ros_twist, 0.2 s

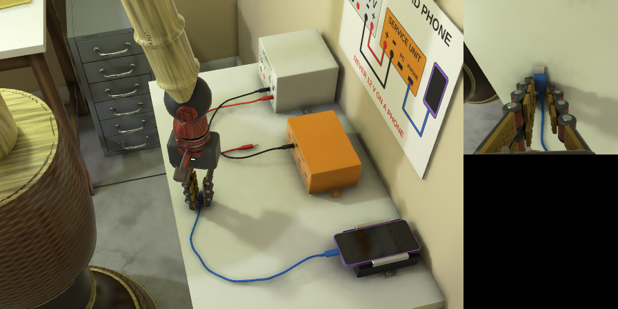R 413 -132 20, 0 0 -100, 86 -51 0, 15. Camera 263 -816 921, 21 64 -74, 94 -35 -3

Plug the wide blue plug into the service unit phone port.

twist: {linear: {x: 0.026, y: -0.006, z: 0.055}, angular: {x: 0.01, y: 0.02, z: -0.14}}
gripper: {position: 0.000}
